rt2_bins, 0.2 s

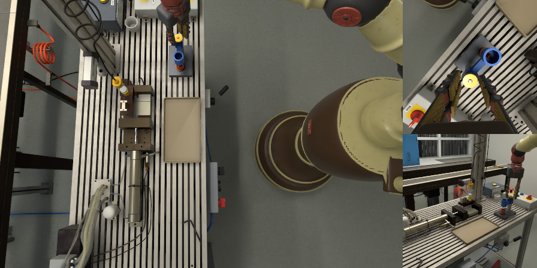R 756 -211 135, 1 0 -100, 59 81 0, 38. Camera 610 251 985, 2 -15 -99, -99 -14 0

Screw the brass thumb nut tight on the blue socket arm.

0 128 128 128 129 129 137 255
